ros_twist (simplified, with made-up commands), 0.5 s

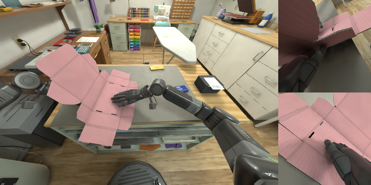R 481 -16 -12, 7 22 -97, 23 95 23, 31, tips 55 104 74, 26 144 97, 5 156 98, -19 145 98, -39 121 88. L 489 258 26, 1 1 -100, -16 99 1, 25, tips 63 -102 72, 24 -134 104, 4 -151 106, -18 -145 97, -39 -121 88. Base. Head -9 39. Camera 154 -12 468, 66 -12 -74, -16 -99 3

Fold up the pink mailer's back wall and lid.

right_twist: {linear: {x: 0.000, y: 0.000, z: 0.000}, angular: {x: 0.00, y: 0.00, z: 0.00}}
right_gripper: {position: 0.015}
right_thumb: {thumb_x: 0.000, thumb_y: 0.000, thumb_z: 0.000}
right_index: {index_x: 0.001, index_y: 0.000, index_z: -0.002}
right_middle: {middle_x: -0.004, middle_y: -0.005, middle_z: 0.005}
right_ring: {ring_x: 0.003, ring_y: -0.004, ring_z: 0.002}
right_little: {little_x: 0.000, little_y: 0.000, little_z: 0.000}
left_twist: {linear: {x: 0.000, y: -0.001, z: 0.000}, angular: {x: 0.00, y: 0.00, z: 0.00}}
left_gripper: {position: 0.033}
left_thumb: {thumb_x: -0.012, thumb_y: -0.001, thumb_z: 0.001}
left_index: {index_x: 0.004, index_y: -0.006, index_z: -0.009}
left_middle: {middle_x: 0.002, middle_y: -0.007, middle_z: -0.013}
left_ring: {ring_x: 0.000, ring_y: 0.000, ring_z: 0.000}
left_little: {little_x: 0.000, little_y: 0.000, little_z: 0.000}
cmd_vel: {linear: {x: 0.000, y: 0.000}, angular: {z: 0.000}}
head: {pan: 0.00, tilt: 0.00}
